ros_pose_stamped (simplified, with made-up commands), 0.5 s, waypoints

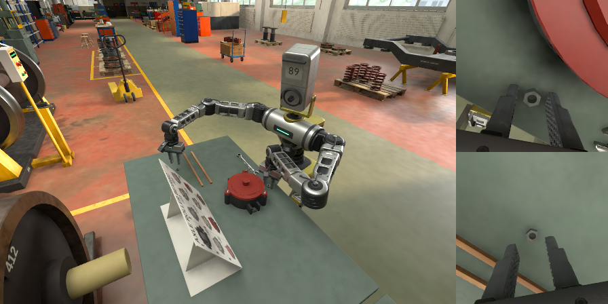R 544 -352 68, 0 0 -100, 64 -77 0, 32. L 229 53 12, 0 0 -100, 18 -98 0, 32. Base. Camera 888 539 774, -51 -64 -58, -78 62 0
right_pose: {position: {x: 0.5435, y: -0.3517, z: 0.0678}, orientation: {x: 0.940, y: 0.341, z: -0.001, w: 0.002}}
right_gripper: {position: 0.0316}
left_pose: {position: {x: 0.2293, y: 0.0534, z: 0.0122}, orientation: {x: -0.996, y: -0.088, z: 0.000, w: 0.001}}
left_gripper: {position: 0.0322}
base: {forward: 0.0000, left: 0.0000, turn_left: 0.000}

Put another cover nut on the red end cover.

left_pose: {position: {x: 0.2292, y: 0.0534, z: 0.0168}, orientation: {x: -0.996, y: -0.086, z: -0.002, w: 0.002}}
left_gripper: {position: 0.0132}
